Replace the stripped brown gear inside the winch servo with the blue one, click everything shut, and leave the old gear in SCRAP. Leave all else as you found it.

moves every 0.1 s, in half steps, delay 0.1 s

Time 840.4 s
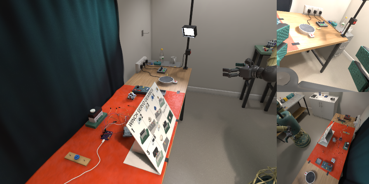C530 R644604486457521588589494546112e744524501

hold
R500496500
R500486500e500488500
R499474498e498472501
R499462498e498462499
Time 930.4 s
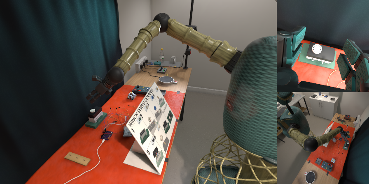C530 R429622454432568528538500592071e538533520

done
